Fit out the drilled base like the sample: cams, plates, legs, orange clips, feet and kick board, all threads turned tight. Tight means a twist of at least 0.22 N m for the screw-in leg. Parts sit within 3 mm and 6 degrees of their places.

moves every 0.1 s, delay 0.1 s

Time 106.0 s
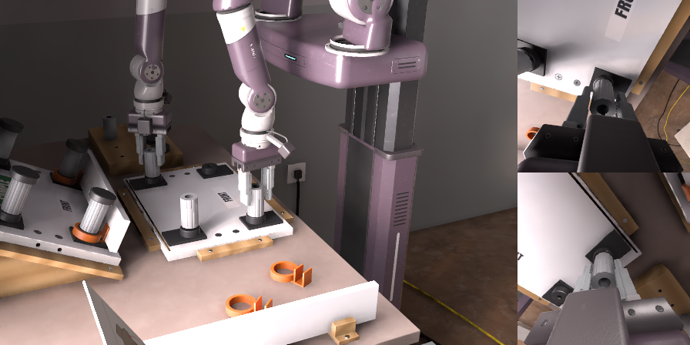C523 R433649604499600499406499535036e449524616 L497649554500600500571500571044e489523553

R501499501500558497500 L501499500500443500500
R501499500500558498500 L501499501500443500500
R501499500500558498500 L501499501500444501500
R501499500500559498500 L501499501500443501500
R501499500500558498500 L501499500501443500500
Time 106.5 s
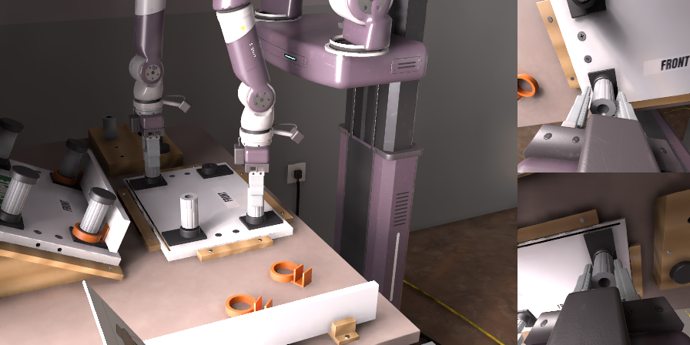C523 R433649604499600500483500598036e449524615 L498649554500600499476501597044e489522553

R501499500500558498500 L500499500501443500500
R501499500500558499500 L500500500500443500500
R501499500500558499500 L500500500500443500500
R501499500500558499500 L501499501500444501500
R501499500500558499500 L501499501500443501500
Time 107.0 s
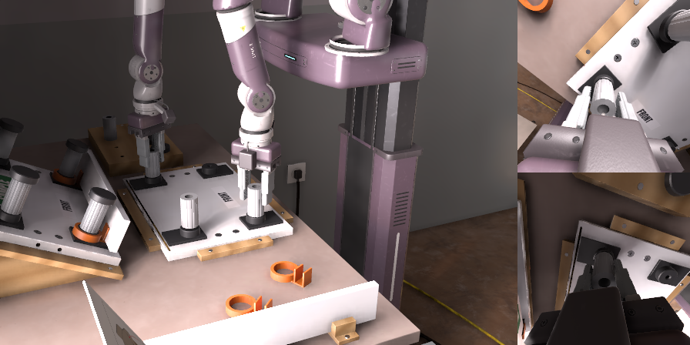C523 R433649604500600499577501564036e448524615 L497649554500600500405500530044e489522552

R501499500500558499500 L501499500500443500500
R501499500500557498500 L501499500500443500500
R501499500500557498500 L501499500500443500500
R501499500500558498500 L501499501500443500500
R501499500500551498510 L500499501500443500500
